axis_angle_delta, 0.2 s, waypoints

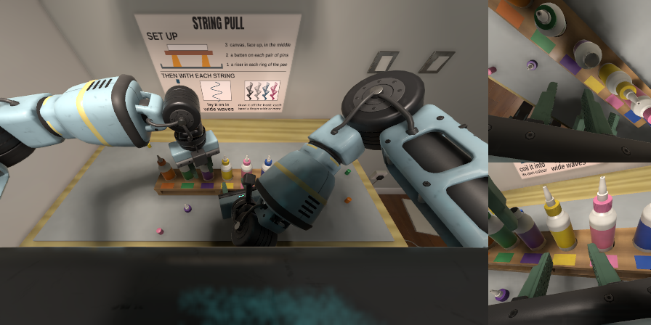R 401 32 968, 85 25 -46, 27 -96 -2, 50. L 417 124 1018, 1 0 -100, 46 -89 0, 35. Base. Head 0 50. Camera 126 0 1409, 64 0 -77, 0 -100 0

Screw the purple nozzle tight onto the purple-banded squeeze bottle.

right position: 0.0 0.1 0.0; rotation: 0.62 0.47 -0.63 0.7
left position: -2.0 2.0 -2.0; rotation: 0.00 0.00 1.00 24.0
base: 0.1 0.0 0.0
